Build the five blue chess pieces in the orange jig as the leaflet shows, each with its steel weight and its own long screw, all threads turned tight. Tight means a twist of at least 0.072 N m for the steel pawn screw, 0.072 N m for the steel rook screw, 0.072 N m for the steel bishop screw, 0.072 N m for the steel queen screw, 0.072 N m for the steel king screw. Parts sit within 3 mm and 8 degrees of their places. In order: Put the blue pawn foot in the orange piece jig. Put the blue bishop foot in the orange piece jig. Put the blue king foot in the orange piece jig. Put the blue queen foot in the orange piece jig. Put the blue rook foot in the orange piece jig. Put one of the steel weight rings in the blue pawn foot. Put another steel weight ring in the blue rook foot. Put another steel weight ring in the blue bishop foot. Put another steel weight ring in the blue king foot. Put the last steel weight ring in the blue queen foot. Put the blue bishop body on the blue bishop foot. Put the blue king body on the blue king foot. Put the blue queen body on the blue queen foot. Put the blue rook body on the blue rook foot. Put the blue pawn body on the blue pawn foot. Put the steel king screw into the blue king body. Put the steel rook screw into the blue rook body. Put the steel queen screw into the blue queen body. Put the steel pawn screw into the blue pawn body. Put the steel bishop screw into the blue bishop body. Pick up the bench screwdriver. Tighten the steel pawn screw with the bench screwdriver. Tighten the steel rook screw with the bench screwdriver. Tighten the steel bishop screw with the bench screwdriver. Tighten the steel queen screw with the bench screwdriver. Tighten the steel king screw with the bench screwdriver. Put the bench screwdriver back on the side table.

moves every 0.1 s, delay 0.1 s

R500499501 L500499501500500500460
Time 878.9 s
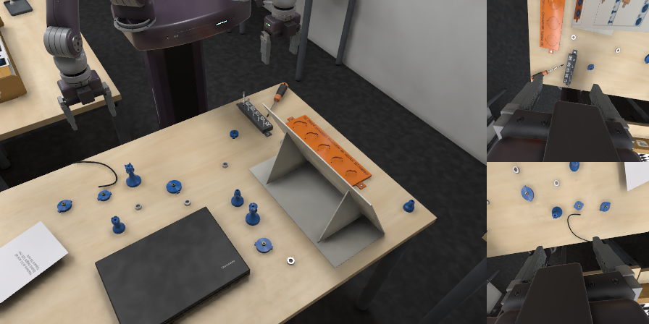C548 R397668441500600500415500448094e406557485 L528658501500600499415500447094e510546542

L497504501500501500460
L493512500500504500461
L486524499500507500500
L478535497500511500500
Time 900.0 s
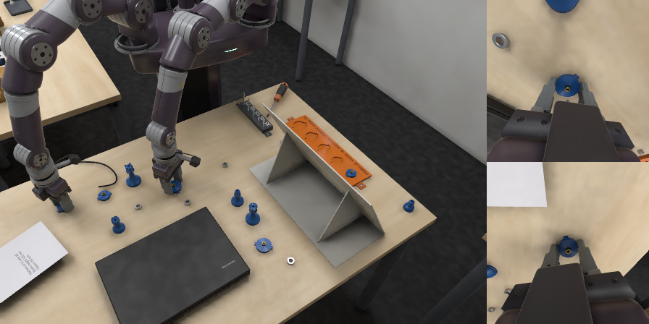C548 R363733416500600501415500553038e380611439 L445733433500600500541500591046e466618469

hold
hold
hold
R500489501 L501489501
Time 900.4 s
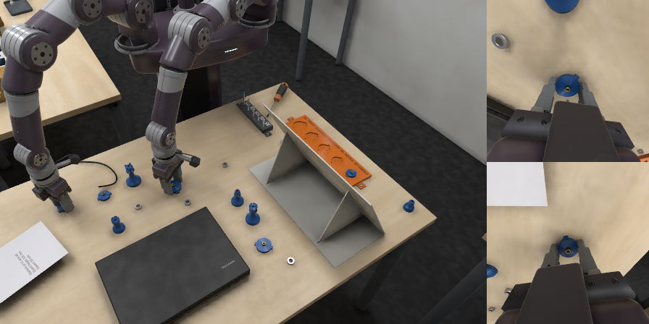C548 R363732416500600501415500553038e380611439 L445733433500600500541499591046e466619469

R500478501 L501477501
R500465501 L501461502
R501459502 L501449502
R501466502 L501442502
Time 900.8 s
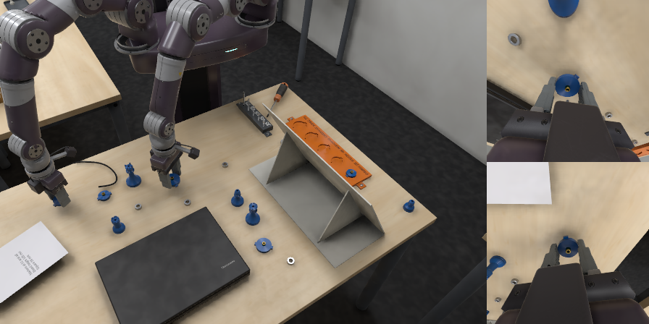C548 R362720416500600500415500553038e381600441 L445718433500600500541501591046e467604469

R501478501 L501442502
R500489501 L501444501
L501450501
L501463501
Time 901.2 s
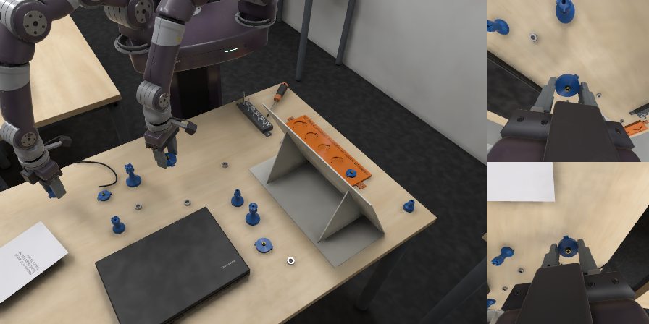C548 R363715416500600501415500553038e382595442 L445696433500600500541500591046e469586474

L501477502
L500489502
L500495501
hold
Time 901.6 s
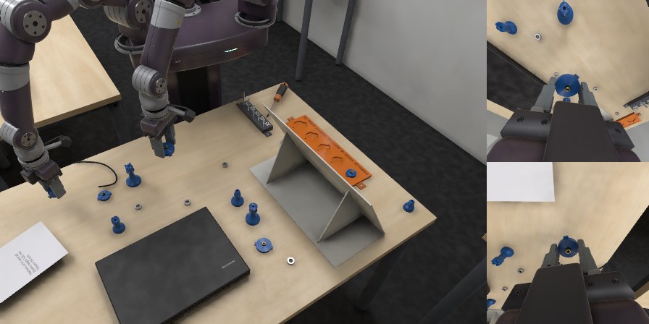C548 R363715416500600501415500553038e382595442 L445690433500600500541499591046e470582475

hold
B500500501
B501499508
B503498520
B504497535
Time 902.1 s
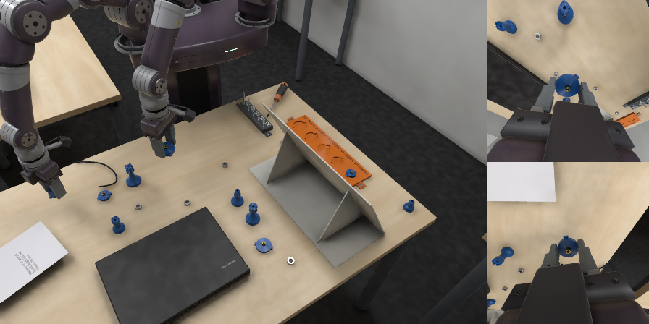C548 R364714415500600500414500552038e384595440 L446690433500600500540500592046e472582475

B506497549
B508496560
B509495569
B509494573
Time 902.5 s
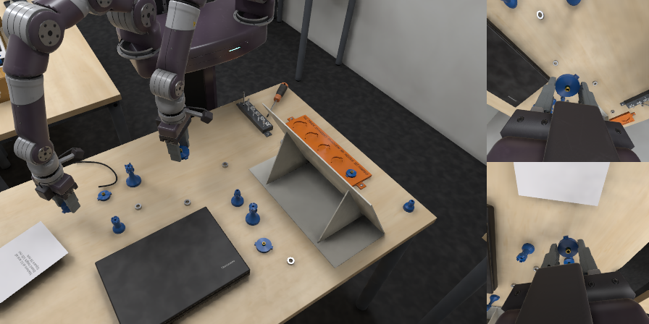C548 R382714398500600501408500538038e400595425 L461690429500600500526500597046e481582474

B509494575
B509495575
B509495571
B508495563
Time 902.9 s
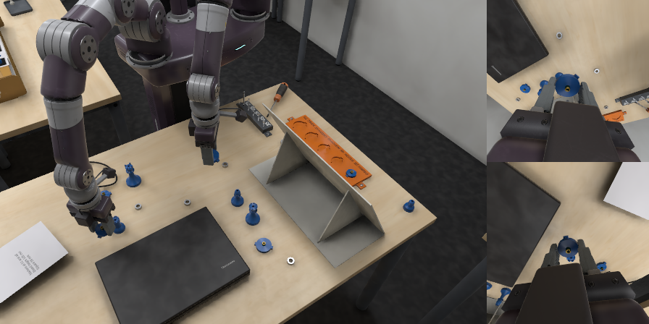C548 R412715380500600501402500517038e423595410 L482690426500600501504499600046e492582475

B507496552
B505497539
B503498525
hold
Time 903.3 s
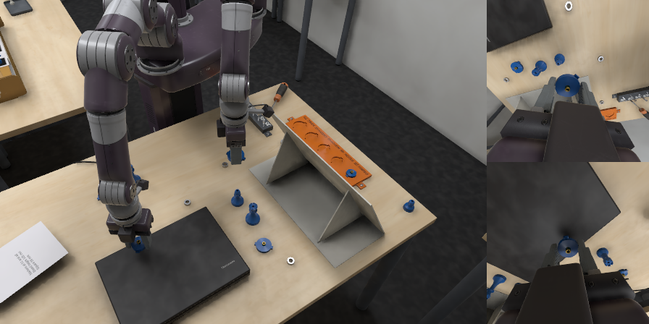C548 R434715372499600501400499504038e438595404 L497690428500600501490499600046e498582477

hold
B500500500
hold
hold
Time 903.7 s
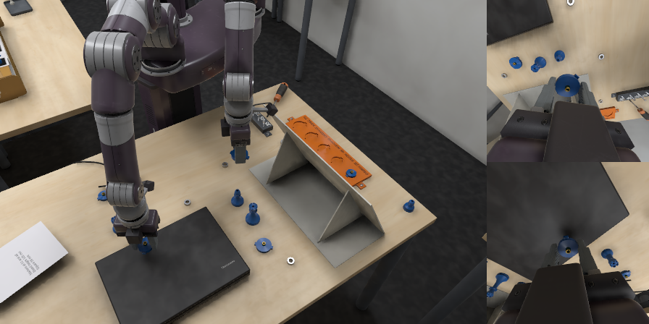C548 R435714372500600500400500503038e439595404 L497690428500600500489500599046e498582477

hold
hold
hold
hold
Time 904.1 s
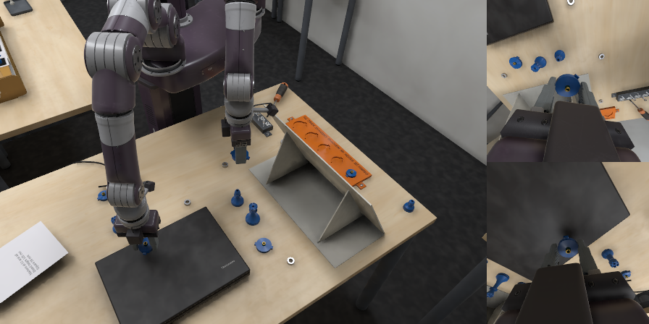C548 R435715372500600501400500503038e439595404 L497690428500600500489500599046e498582477

R505499509500502500500 L499495511
R511500519500503500500 L499490522
R520500534500505500500 L499486538500499500500
R526500544500508500500 L501485551
